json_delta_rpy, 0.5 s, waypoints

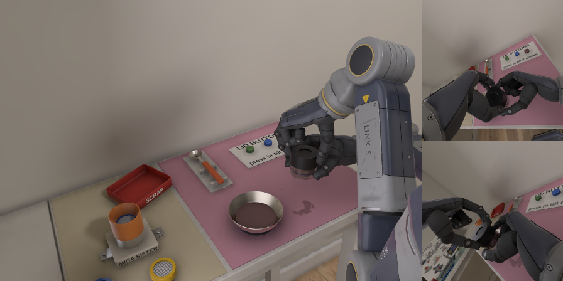R 410 -36 921, -8 99 -7, 100 8 0, 32, tips 15 11 124, 15 73 126, 6 43 73, -10 40 66, -21 39 60. L 407 -37 956, 0 0 -100, -100 -5 0, 44, tips 19 -16 124, 24 -76 125, 6 -76 125, -10 -43 56, -22 -41 51. Base. Camera 87 460 1358, 65 -54 -53, -67 -73 -7

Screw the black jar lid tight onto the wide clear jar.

{"right": {"position": {"x": -0.5, "y": 1.0, "z": 0.4}, "rotation": {"roll": 0.1, "pitch": 0.0, "yaw": 0.1}, "grip": 0.11, "thumb": {"thumb_x": 6.9, "thumb_y": 61.5, "thumb_z": -27.3}, "index": {"index_x": 10.7, "index_y": -54.1, "index_z": -32.8}, "middle": {"middle_x": 0.1, "middle_y": 0.4, "middle_z": -6.0}, "ring": {"ring_x": 0.0, "ring_y": 0.0, "ring_z": -4.7}, "little": {"little_x": 1.0, "little_y": 1.0, "little_z": -4.7}}, "left": {"position": {"x": 0.1, "y": -1.5, "z": -0.8}, "rotation": {"roll": 0.1, "pitch": 0.1, "yaw": -19.9}, "grip": 0.30, "thumb": {"thumb_x": 6.1, "thumb_y": -56.1, "thumb_z": -28.0}, "index": {"index_x": -3.3, "index_y": 30.7, "index_z": -9.9}, "middle": {"middle_x": -0.1, "middle_y": 29.2, "middle_z": -12.3}, "ring": {"ring_x": -0.1, "ring_y": -0.2, "ring_z": -0.2}, "little": {"little_x": 0.4, "little_y": 0.0, "little_z": 0.0}}}
